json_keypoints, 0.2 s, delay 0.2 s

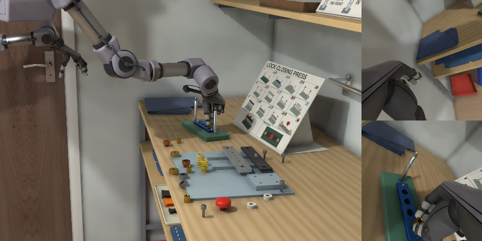R 614 -281 57, 3 3 -100, 82 58 4, 7, tips 15 35 124, 21 59 125, 5 56 125, -12 43 55, -28 40 51. L 320 340 175, 0 0 -100, -100 0 0, 96, tips 15 12 123, 26 -105 124, 5 -106 125, -16 -106 122, -40 -102 103. Base. Camera -569 -1768 589, 55 79 -27, 82 -57 1
{"right": {"points": [610.6, -284.1, 176.5, 602.7, -288.4, 56.0, 624.9, -272.8, 57.1], "thumb": [15.3, 35.4, 123.9], "index": [21.5, 58.8, 125.1], "middle": [5.0, 56.3, 125.1], "ring": [-11.8, 43.5, 55.5], "little": [-27.7, 40.0, 50.6]}, "left": {"points": [320.0, 340.0, 294.7, 262.1, 340.2, 174.7, 378.1, 340.1, 174.8], "thumb": [15.0, 12.0, 123.1], "index": [25.9, -105.4, 124.4], "middle": [5.0, -106.2, 125.3], "ring": [-16.1, -106.4, 121.7], "little": [-39.7, -102.0, 103.2]}, "base": [0.0, 0.0, 0.000]}

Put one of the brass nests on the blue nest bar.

{"right": {"points": [611.4, -286.5, 166.1, 605.6, -287.5, 45.9, 621.9, -276.0, 46.6], "thumb": [16.0, 46.0, 120.0], "index": [21.4, 53.8, 123.5], "middle": [5.0, 51.5, 122.9], "ring": [-11.6, 43.6, 55.5], "little": [-27.4, 39.7, 50.8]}, "left": {"points": [319.9, 339.8, 294.7, 262.1, 339.9, 174.6, 378.1, 339.9, 174.7]}, "base": [0.0, -0.2, 0.000]}
